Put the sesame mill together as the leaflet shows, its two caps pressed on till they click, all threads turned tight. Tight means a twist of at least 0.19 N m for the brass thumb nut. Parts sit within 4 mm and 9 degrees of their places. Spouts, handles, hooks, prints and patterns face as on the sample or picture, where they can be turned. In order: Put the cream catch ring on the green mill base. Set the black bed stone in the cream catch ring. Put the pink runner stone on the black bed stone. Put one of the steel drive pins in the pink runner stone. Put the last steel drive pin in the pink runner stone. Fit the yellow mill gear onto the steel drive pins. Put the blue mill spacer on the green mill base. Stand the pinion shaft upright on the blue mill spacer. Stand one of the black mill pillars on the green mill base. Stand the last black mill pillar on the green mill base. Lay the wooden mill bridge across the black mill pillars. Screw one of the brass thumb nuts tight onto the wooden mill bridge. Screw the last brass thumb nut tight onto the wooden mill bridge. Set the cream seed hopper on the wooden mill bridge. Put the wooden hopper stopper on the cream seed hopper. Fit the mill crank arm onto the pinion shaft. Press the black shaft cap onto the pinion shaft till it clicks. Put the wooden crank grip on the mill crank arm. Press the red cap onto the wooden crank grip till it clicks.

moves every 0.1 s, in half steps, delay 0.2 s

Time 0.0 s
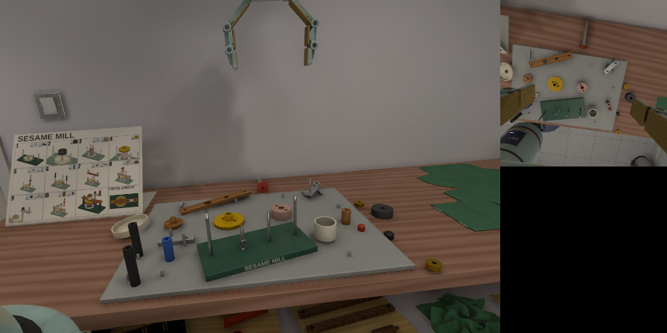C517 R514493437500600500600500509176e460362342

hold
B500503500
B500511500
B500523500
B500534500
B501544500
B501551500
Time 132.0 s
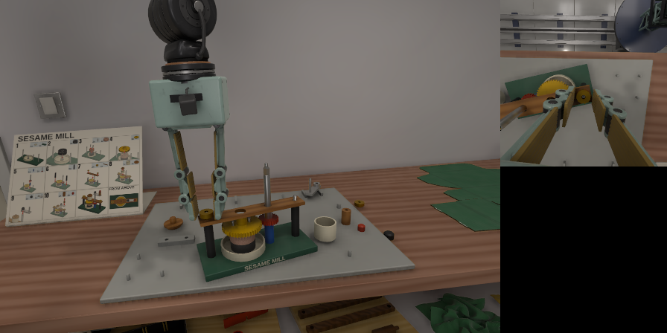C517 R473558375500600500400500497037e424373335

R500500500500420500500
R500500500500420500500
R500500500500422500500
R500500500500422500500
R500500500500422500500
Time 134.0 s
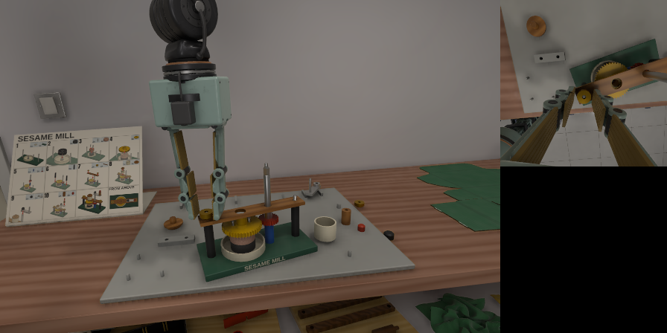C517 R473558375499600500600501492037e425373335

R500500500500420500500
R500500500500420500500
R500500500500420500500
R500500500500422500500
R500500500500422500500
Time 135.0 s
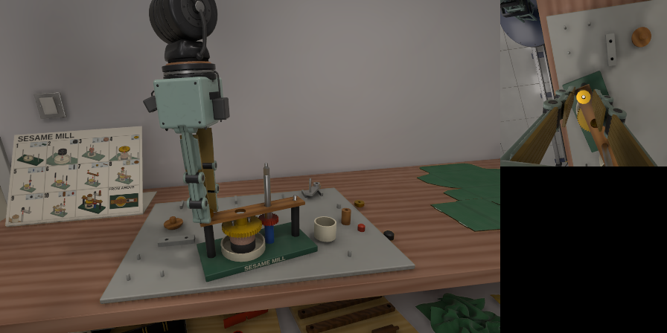C517 R473558375500600499512501599037e424373335

R500500500500496500500
R500500500500500500486
hold
hold
hold
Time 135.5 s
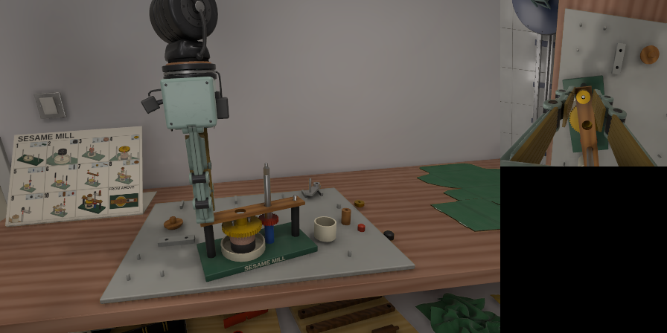C517 R473558375500600500493500600037e425373335

hold
hold
R500500500500500500495
R500500500500522500500
R500500500500554500500
R500500500500574500500
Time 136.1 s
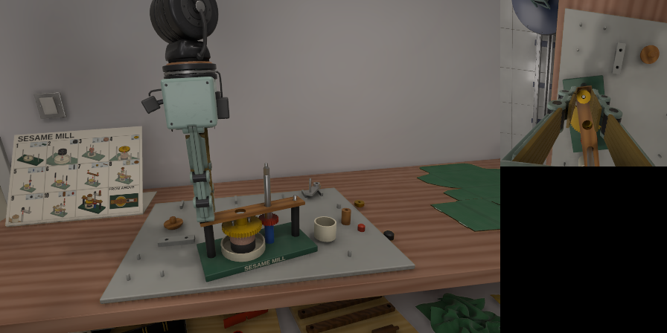C517 R473558375500600500493500600027e425373335

R500500500498578499500
R500500500498578499500
R500500500500578500500
R500500500502578501500
R500500500500578500500
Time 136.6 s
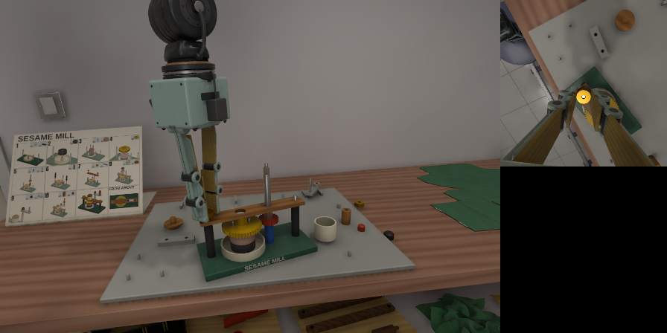C517 R473558375500600500554500584027e424373335

R500500500500580500500
R500500500500582500500
R500500500500582500500
R500500500500582500500
R500500500500582500500
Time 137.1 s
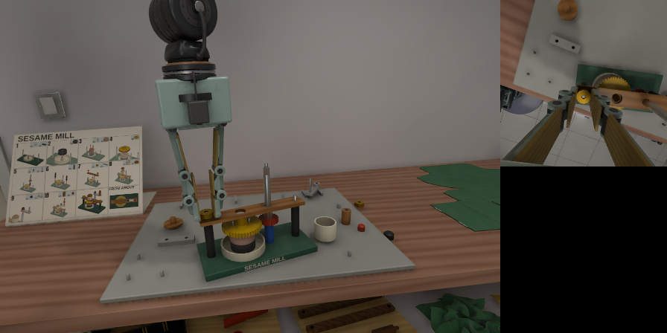C517 R473558375500600500597500523027e424373335

R500500500500580500500
R500500500500578500500
R500500500500578500500
R500500500500578500500
R500500500500580500500
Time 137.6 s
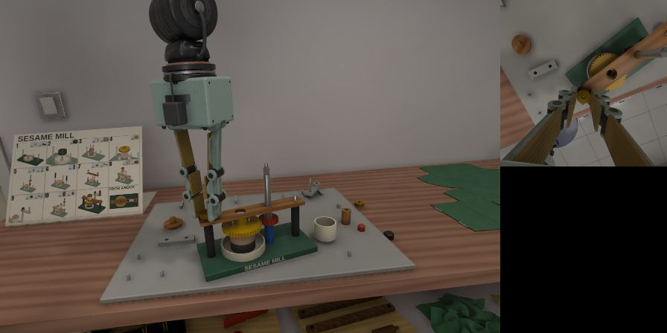C517 R473558375500600500586500448027e425373335

R500500500500580500500
R500500500500578500500
R500500500500578500500
R500500500500578500500
R500500500500578500500
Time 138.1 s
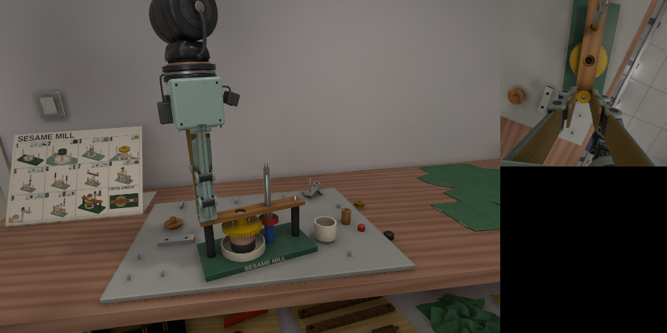C517 R473558375500600500527500404027e425373335

R500500500500578500500
R500500500500578500500
R500500500500580500500
R499500502500580500500
R499500502500578500500
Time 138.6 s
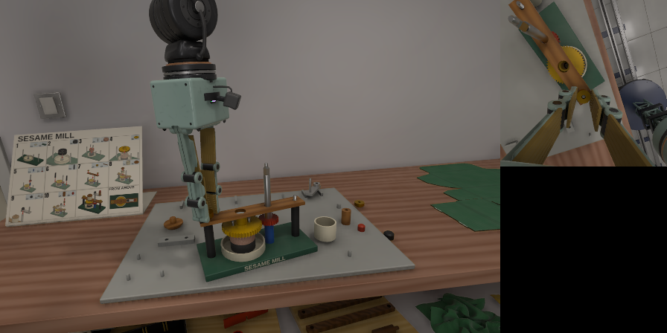C517 R473558375500600500454500411027e425373335

R500500500500578500500
R500500500500580500500
R500500500500580500500
R500500500500582500500
R500500500500582500500
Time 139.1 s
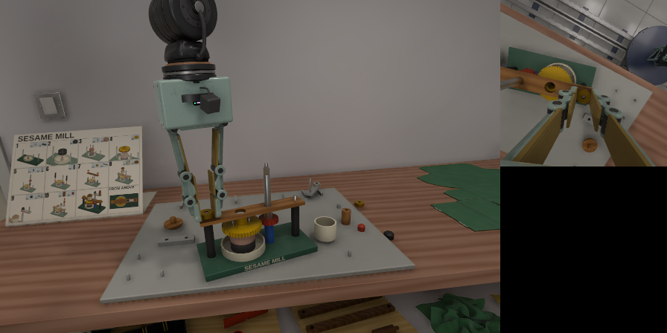C517 R473558375500600500406500466027e424373335

R500500500500580500500
R500500500500580500500
R498500499500582500500
R498500499500568500500
R500500500500538500500
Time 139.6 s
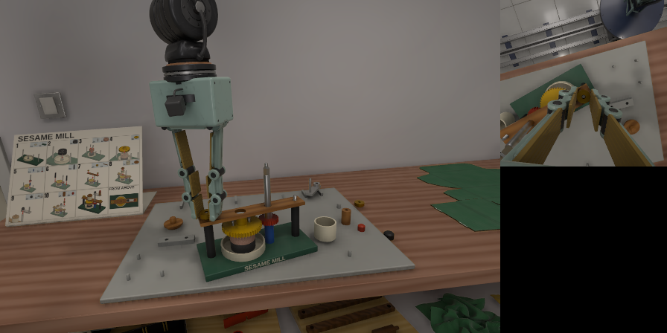C517 R473558375500600500408500539027e425373335

hold
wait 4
R502502501
hold
hold
R502502501500502500510
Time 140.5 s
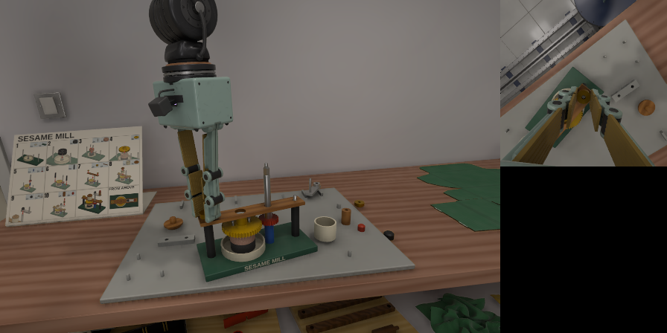C517 R473558375500600500424500565026e425373335

hold
hold
hold
R498500499501486498500
R498500499500454500500
R500498500500428500500
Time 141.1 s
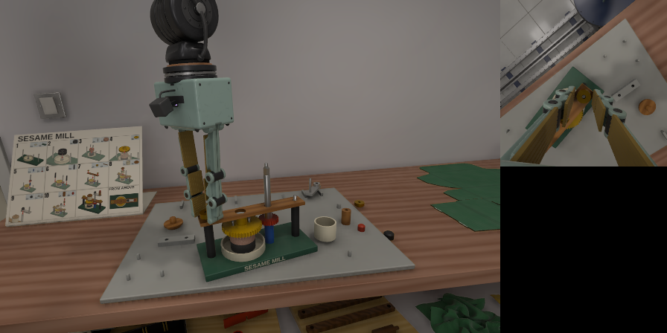C517 R473558375500600500425500566037e425374335

R502500501500420500500
R500500500500422500500
R499500502500422500500
R500500500500422500500
R500500500500422500500
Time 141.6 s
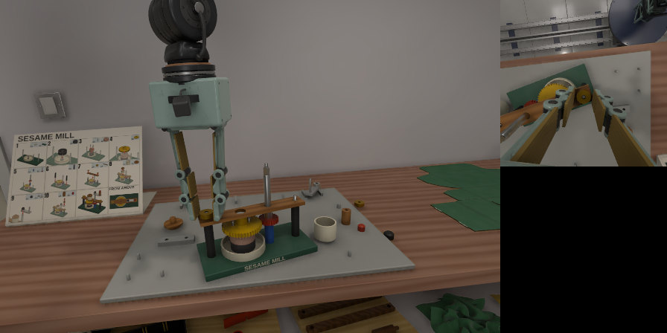C517 R473558375500600500401500510037e425373335

R500500500500422500500
R500500500500422500500
R500500500500422500500
R500500500500422500500
R500500500500422500500
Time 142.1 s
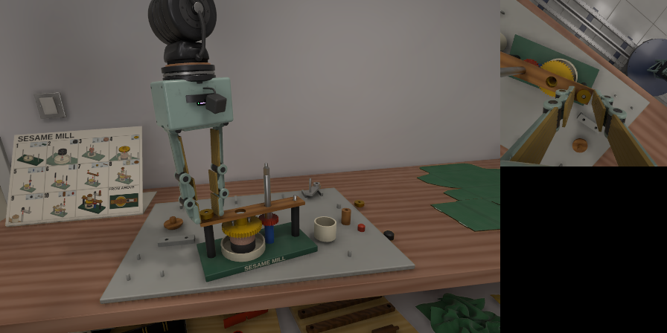C517 R473558375500600500421500439037e424373335

R500500500500420500500
R500500500499420502500
R500500500499422502500
R500500500500422500500
R500500500500422500500
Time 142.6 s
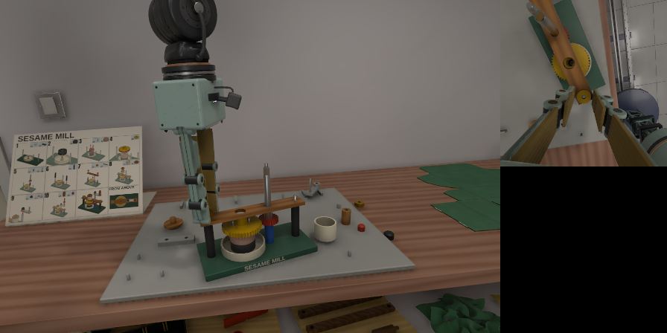C517 R473558375500600500484500401037e425373335

R500500500500422500500
R500500500500422500500
R498500499500422500500
R500500500500422500500
R500500500500422500500
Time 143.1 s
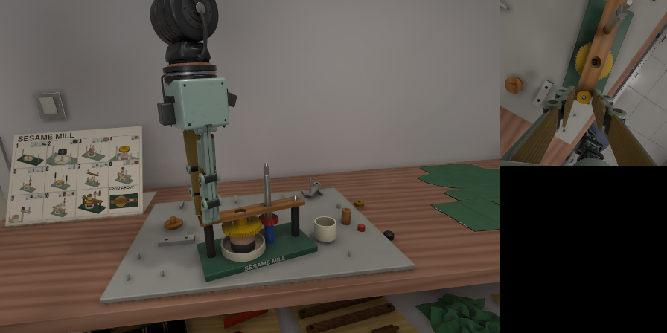C517 R473558375500600500556500417037e425374335

R500500500500422500500
R500500500500420500500
R500500500500418500500
R500500500500418500500
R500500500500418500500
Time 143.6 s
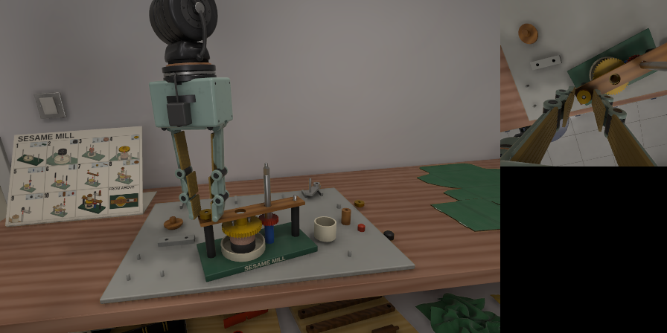C517 R473558375500600500598500478037e425374335

R500500500500420500500
R500500500500420500500
R500500500500420500500
R500500500500422500500
R500500500500422500500
